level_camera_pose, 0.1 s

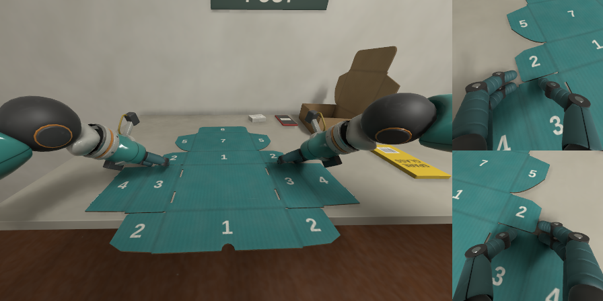R 181 237 363, -26 71 65, 92 -1 38, 35, tips 0 -26 145, 12 25 147, -12 26 146. L -193 236 349, 21 71 67, 95 1 -31, 35, tips 0 26 145, 12 -25 146, -12 -26 147. Base. Head 0 30. Camera 1060, 0 50 87, 100 0 0
R545559341474571565592499538035t500500500i500500500m500500500 L452559337521571567595501469035t500500500i500500500m500500500 B500500500 E500500

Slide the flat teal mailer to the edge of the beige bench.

R545560331476574562593499536035m500499500 L452560329521574563595500468035m500502500
